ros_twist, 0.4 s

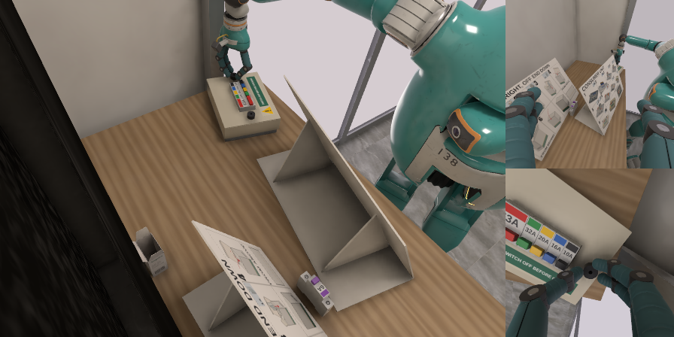R 98 -638 85, 1 1 -100, -4 -100 -1, 15, tips 0 -17 145, 12 12 145, -12 18 146. L 452 117 412, -9 -91 -40, -100 10 0, 126, tips 0 75 145, 12 -74 147, -12 -74 147. Base. Camera 818 -150 739, -55 -30 -78, -55 83 7

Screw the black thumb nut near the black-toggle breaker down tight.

right_twist: {linear: {x: -0.005, y: 0.003, z: -0.007}, angular: {x: -0.03, y: -0.03, z: 2.21}}
right_gripper: {position: 0.021}
right_thumb: {thumb_x: 0.000, thumb_y: -0.004, thumb_z: 0.002}
right_index: {index_x: 0.000, index_y: 0.008, index_z: 0.002}
right_middle: {middle_x: 0.000, middle_y: 0.003, middle_z: 0.001}
left_twist: {linear: {x: 0.000, y: 0.000, z: 0.000}, angular: {x: 0.00, y: 0.00, z: 0.00}}
left_gripper: {position: 0.126}
left_thumb: {thumb_x: 0.000, thumb_y: 0.000, thumb_z: 0.000}
left_index: {index_x: 0.000, index_y: 0.000, index_z: 0.000}
left_middle: {middle_x: 0.000, middle_y: 0.000, middle_z: 0.000}
cmd_vel: {linear: {x: 0.000, y: 0.000}, angular: {z: 0.000}}
